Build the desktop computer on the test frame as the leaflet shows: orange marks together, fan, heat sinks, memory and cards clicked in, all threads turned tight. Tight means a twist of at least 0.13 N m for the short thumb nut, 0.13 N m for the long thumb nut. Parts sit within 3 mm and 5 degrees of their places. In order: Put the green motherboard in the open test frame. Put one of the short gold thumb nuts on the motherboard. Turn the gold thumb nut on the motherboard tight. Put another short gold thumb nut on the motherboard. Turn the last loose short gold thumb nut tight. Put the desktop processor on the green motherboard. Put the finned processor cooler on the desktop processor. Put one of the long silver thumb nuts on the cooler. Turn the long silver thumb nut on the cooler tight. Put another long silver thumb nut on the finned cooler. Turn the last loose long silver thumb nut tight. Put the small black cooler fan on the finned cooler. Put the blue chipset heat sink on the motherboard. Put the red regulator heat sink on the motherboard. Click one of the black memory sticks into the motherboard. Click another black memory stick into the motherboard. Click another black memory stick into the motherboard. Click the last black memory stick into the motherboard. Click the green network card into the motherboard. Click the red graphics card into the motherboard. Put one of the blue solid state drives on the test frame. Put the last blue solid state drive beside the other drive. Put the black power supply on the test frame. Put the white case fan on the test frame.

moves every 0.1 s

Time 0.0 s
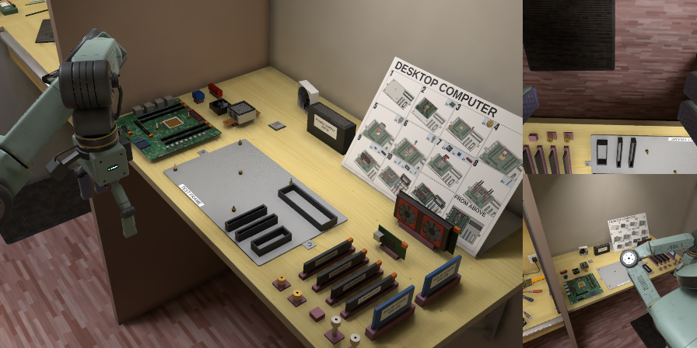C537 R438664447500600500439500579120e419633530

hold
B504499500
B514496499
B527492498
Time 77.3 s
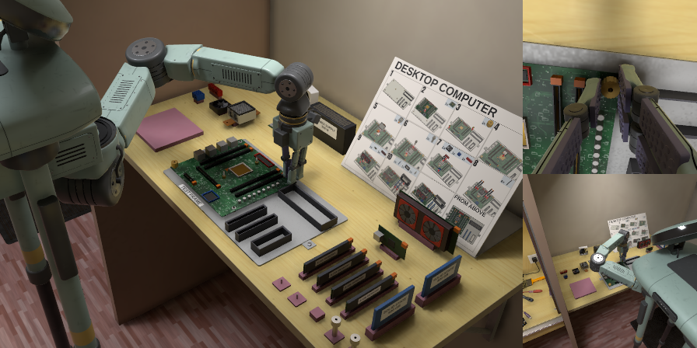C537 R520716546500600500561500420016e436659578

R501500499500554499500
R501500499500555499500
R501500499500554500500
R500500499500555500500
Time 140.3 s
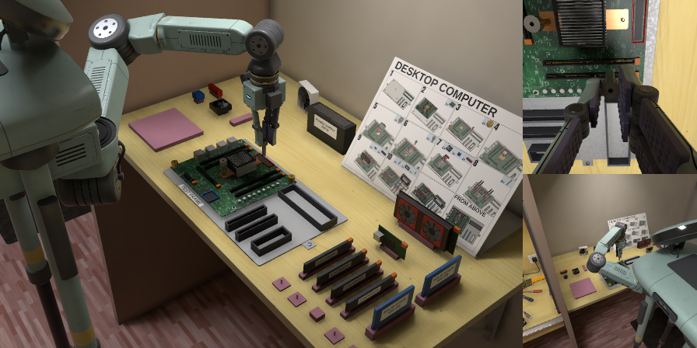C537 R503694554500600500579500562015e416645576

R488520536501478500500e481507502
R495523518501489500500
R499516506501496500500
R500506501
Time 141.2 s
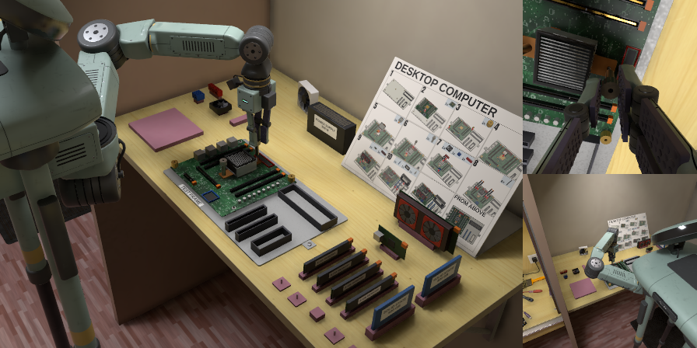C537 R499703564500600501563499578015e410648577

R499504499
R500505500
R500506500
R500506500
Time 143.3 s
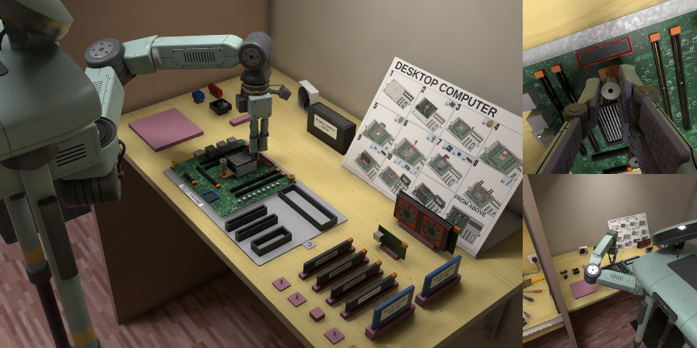C537 R499706564500600499519499402016e411661581

R501500501500561500500e502495499
R501500501500560500500e501494499
R501500501500560499500
R501500500500560500500e501498500
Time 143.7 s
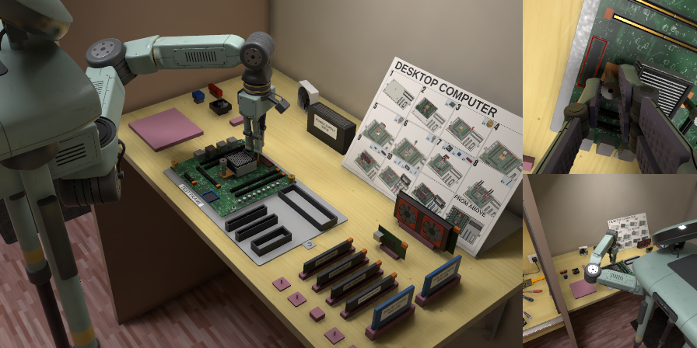C537 R500706564499600498436498423016e412661581

R501500500500560500500e502496499
R500500500500561500500e500492498
R500500500500561500500e501495499
R500500500500560500500
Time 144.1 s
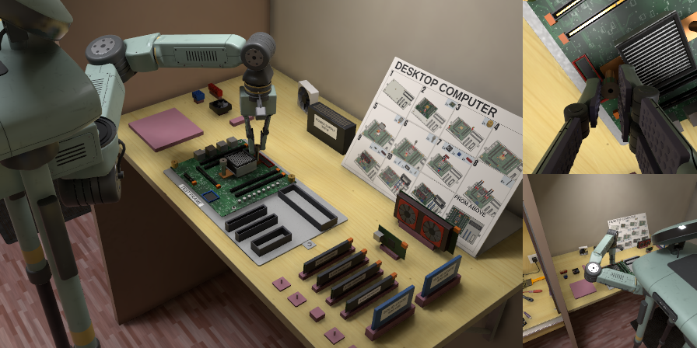C537 R500707564498600499400498491016e413659580

R500500500500560500500e501500500
R500500500500561500500e500497499
R500500500500561500500
R500500500500560500500e499497499
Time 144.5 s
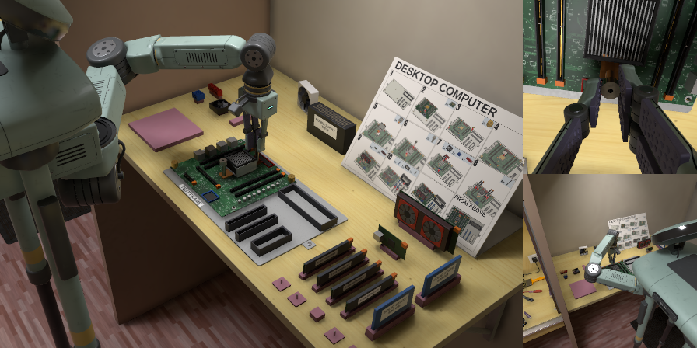C537 R500707564499600501439499579016e413660581

R500500500500557500510
R500500500501536500508
R500500500500514500500e499499500
hold
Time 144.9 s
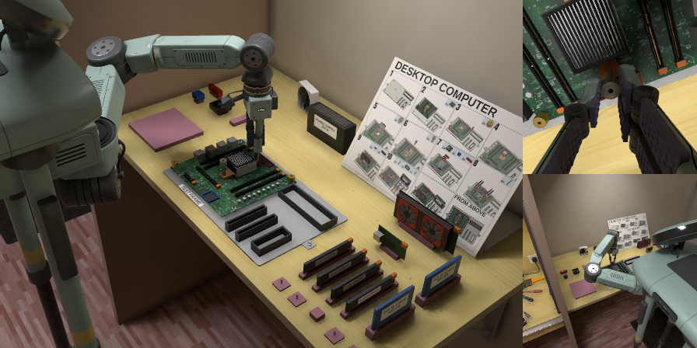C537 R499707564499600501478499598016e413660581

hold
hold
hold
hold
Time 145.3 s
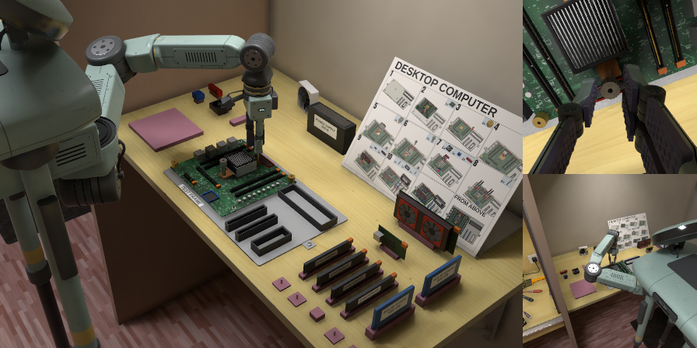C537 R499707564499600501478499598024e412659580

R500500500500496500500
R500500501500475500500
R500500501500453500500
R499500501501442500500
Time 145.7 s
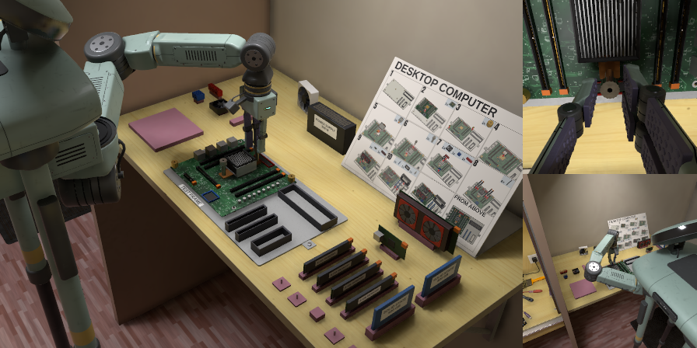C537 R500707564498600501437498578024e412657580

R499500500500439500500
R500500500500439500500
R500500500500441500500
R500500500500441500500e498492497
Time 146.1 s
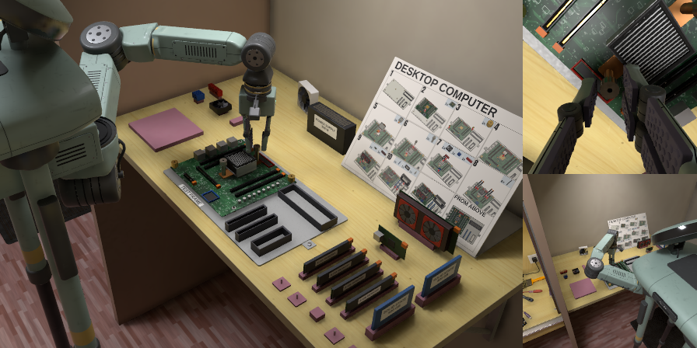C537 R499707564498600500400498499024e411649577

R500500500500439500500e498497499
R500500500500440500500e498503501
R500500500500439500500e497501500
R500500500500439500500e497500500
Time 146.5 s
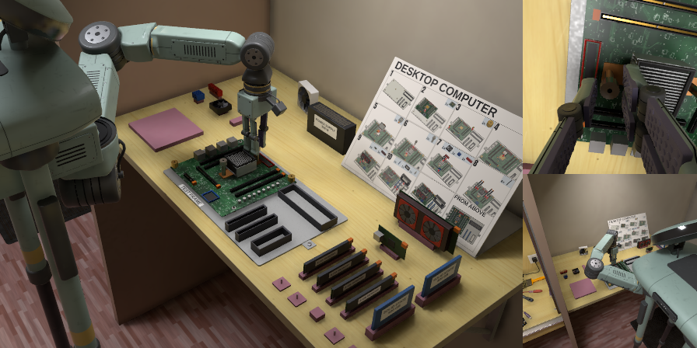C537 R499707564499600498438498421024e411649577

R500500500500440500500e498500500
R500500500500439500500e498501500
R500500500500439500500e498502500
R500500500500440500500e498501500
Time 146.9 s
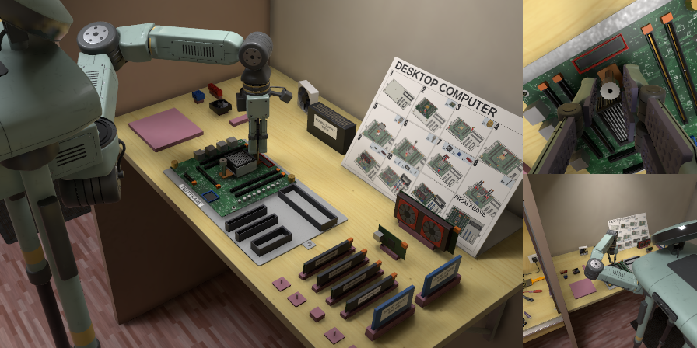C537 R499707564501600498524498403024e410649577

R500500500500440500500e498502501
R500500500500440500500e499497499
R500500500500440500500e499500500
R500500500500439500500e500497499
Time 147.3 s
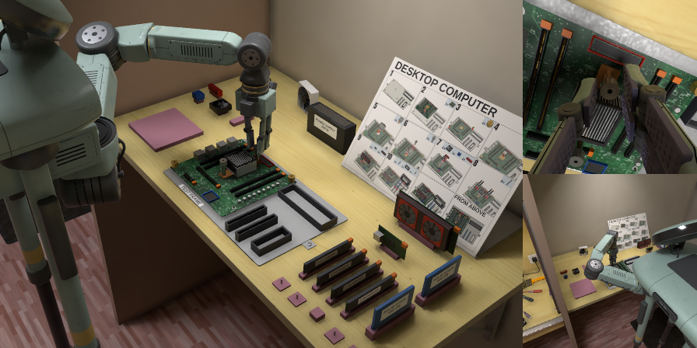C537 R499707564502600500591498458024e409649577

R500500500500440500500e501501500
R500500500500440500500e501498499
R500500500500439500500e502503501
R500500500500441500500
